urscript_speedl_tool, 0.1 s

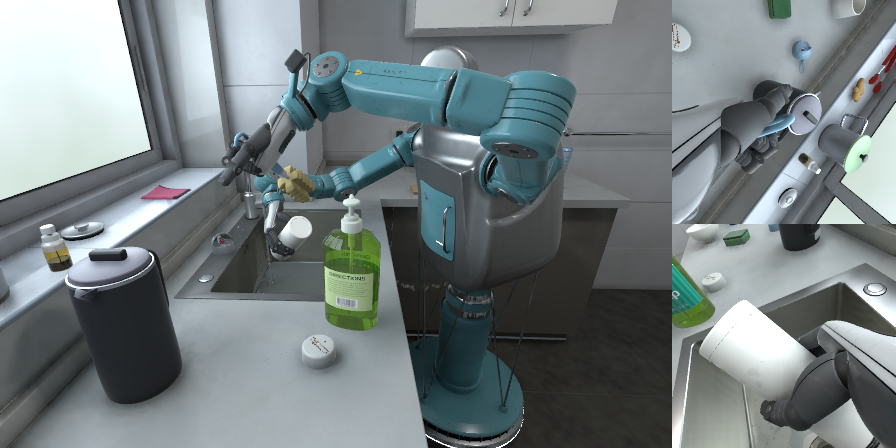R -117 421 857, 74 62 -27, -56 35 -75, 40, tips 14 21 123, 21 76 124, 5 75 124. L -198 98 526, -100 -1 -2, 0 -95 32, 0, tips 65 -96 79, 23 -44 60, 5 -43 55. Base. Camera 695, -1 39 92, 100 1 0

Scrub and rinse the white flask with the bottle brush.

speedl(in_tool([-0.201, 0.045, 0.056, -0.15, -1.41, 0.63]), a=5) # right
rq_move(188) # right
set_thumb([0.000, 0.000, 0.000]) # right
set_index([0.000, 0.000, 0.000]) # right
set_middle([0.000, 0.000, 0.000]) # right
speedl(in_tool([0.000, 0.000, 0.000, 0.00, 0.00, 0.00]), a=5) # left
rq_move(255) # left
set_thumb([0.000, 0.000, 0.000]) # left
set_index([0.000, 0.000, 0.000]) # left
set_middle([0.000, 0.000, 0.000]) # left
set_base([0.000, 0.000, 0.00])
